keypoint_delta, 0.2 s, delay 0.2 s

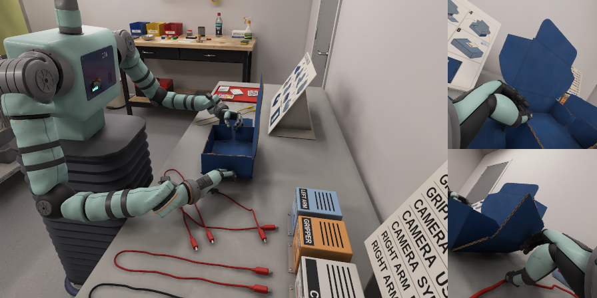R 3 499 651, 45 68 57, 73 -66 20, 47, tips 13 10 105, 17 69 105, 3 70 105. L 35 458 957, -10 24 -97, -98 13 13, 6, tips 14 -31 104, 18 -51 105, 4 -49 104. Base. Camera 532, 0 50 86, 100 -1 0

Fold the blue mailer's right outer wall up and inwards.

R516469522495505498483492523t500499501i502502500m500500500 L502512500478501502517497496t489514501i500500500m496488503 B500500500
